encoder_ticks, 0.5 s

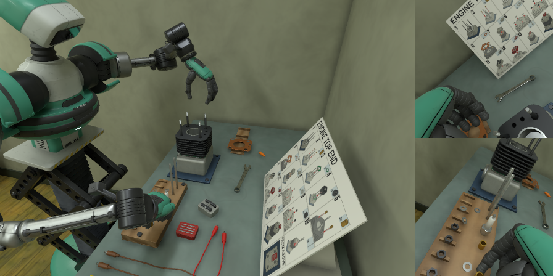R joints 44 48 -35 90 97 -88 -53, 453 -204 66, -23 7 -97, 12 99 4, 1, tips 15 36 124, 16 59 125, 7 44 66, -9 41 58, -21 40 52. L joints 91 54 -60 115 73 -98 53, 480 176 287, -14 0 -99, -99 3 14, 52, tips 15 -13 124, 21 -81 126, 4 -81 125, -13 -81 122, -27 -83 109. Torso joints 247. Base. Camera 730 -597 582, -24 84 -49, 96 27 -1
2545,2592,1654,3073,3155,1043,1440,1,15,36,124,16,59,125,7,44,66,-9,41,58,-21,40,52,3083,2663,1360,3359,2876,936,2655,52,15,-13,124,21,-81,126,4,-81,125,-13,-81,122,-27,-83,109,247,0,0,2048

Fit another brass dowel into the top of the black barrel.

2554,2630,1657,3352,3074,1179,1878,0,16,43,122,17,51,123,7,44,64,-10,41,57,-21,41,51,3161,2702,1424,3278,2934,950,2471,53,15,-13,124,21,-81,126,4,-81,125,-13,-81,122,-28,-83,109,246,0,0,2048
